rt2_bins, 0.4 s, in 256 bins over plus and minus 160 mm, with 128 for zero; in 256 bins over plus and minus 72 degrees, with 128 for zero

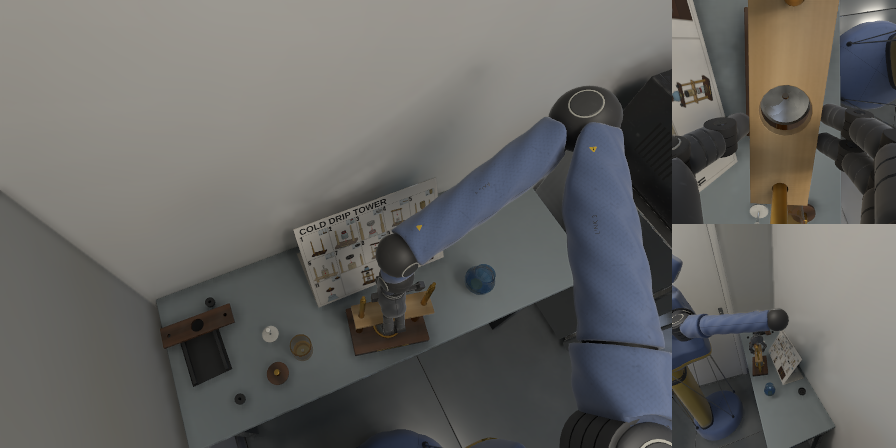R 525 -201 189, -1 0 -100, -92 39 0, 63, tips 0 -43 176, 15 42 178, -15 42 178. Base. Camera 322 87 1342, 39 -25 -89, -56 -83 -1

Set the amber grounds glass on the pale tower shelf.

0 128 128 128 128 128 128 120 128 121 128 128 134 128 128 134 128 128 128 128
